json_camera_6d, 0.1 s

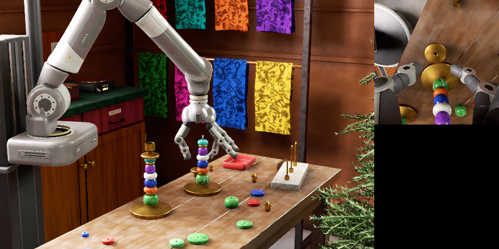R 40 99 2059, 1 97 23, 100 0 -6, 53, tips 0 -40 176, 30 123 158, 0 36 178, -30 119 162. Camera 669, 0 -97 -23
{"arm": {"position": [0.040, 0.099, 2.059], "rotation": [0.063, -0.230, 0.971, 0.998, 0.005, -0.064], "gripper": 0.053, "thumb": [0.000, -0.040, 0.176], "index": [0.030, 0.123, 0.158], "middle": [0.000, 0.036, 0.178], "ring": [-0.030, 0.119, 0.162]}}

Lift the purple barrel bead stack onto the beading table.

{"arm": {"position": [0.044, 0.061, 2.025], "rotation": [0.064, -0.229, 0.971, 0.998, 0.010, -0.064], "gripper": 0.044, "thumb": [0.000, -0.035, 0.176], "index": [0.030, 0.125, 0.157], "middle": [0.000, 0.032, 0.178], "ring": [-0.030, 0.124, 0.157]}}
